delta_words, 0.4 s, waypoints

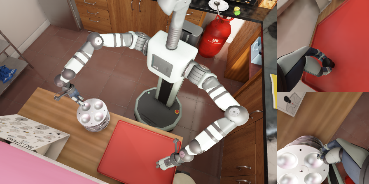R -339 903 423, 68 54 -49, -38 84 39, 0, tips 12 34 104, 20 42 105, 5 43 105, -8 36 47. L 141 1009 103, 0 100 1, 93 0 36, 26, tips 13 -18 105, 20 -58 105, 5 -56 105, -8 -34 50. Base. Camera 1049, 0 87 49, 100 0 0

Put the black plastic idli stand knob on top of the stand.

R down 6 tipnear 1t503523489i497489495m500488493r500498502 L up 25 ccw 1 close 14t501490498i499506498m500504499r500499498 B500500500
